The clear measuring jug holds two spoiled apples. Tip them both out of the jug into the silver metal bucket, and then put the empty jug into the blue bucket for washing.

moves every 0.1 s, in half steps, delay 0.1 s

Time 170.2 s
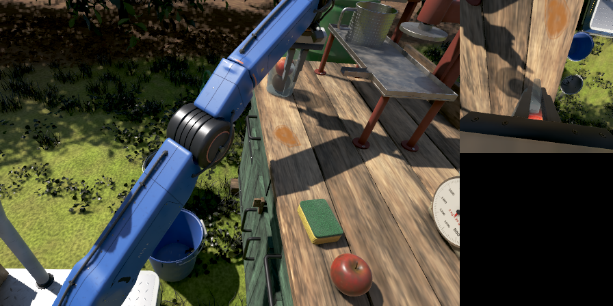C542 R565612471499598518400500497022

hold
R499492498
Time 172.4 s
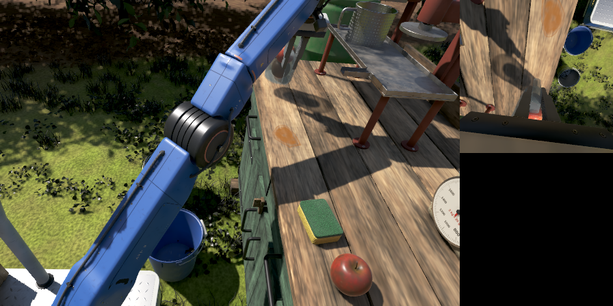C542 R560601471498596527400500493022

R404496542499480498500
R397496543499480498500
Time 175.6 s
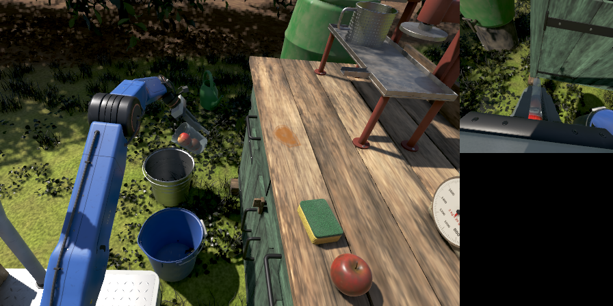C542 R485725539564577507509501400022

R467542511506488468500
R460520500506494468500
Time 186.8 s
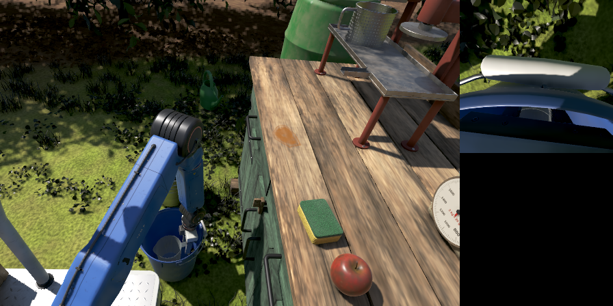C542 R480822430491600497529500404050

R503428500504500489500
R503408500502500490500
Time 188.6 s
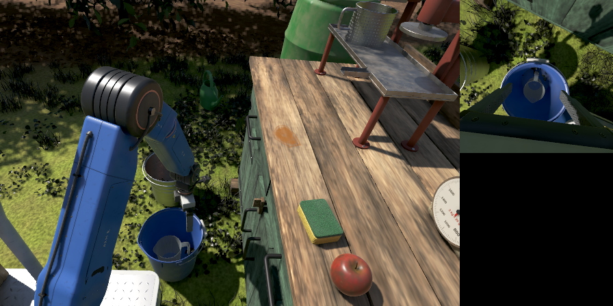C542 R481761430500600500529500404128

hold
hold
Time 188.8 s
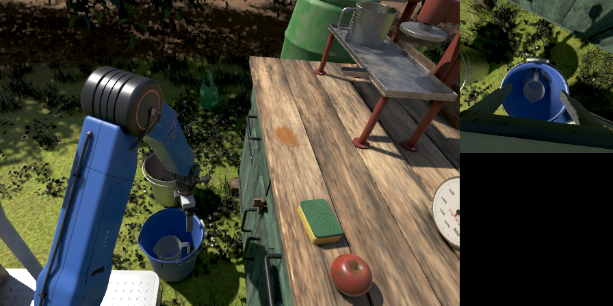C542 R481761430500600500529500404128

hold
hold
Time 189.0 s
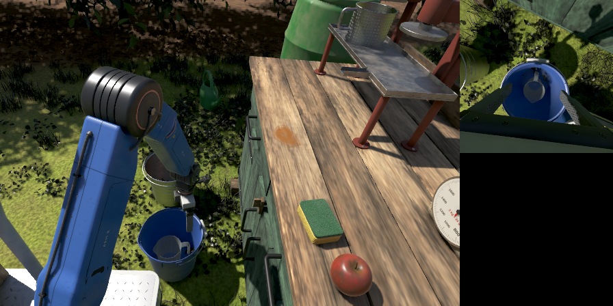C542 R481761430500600500529500404128

done
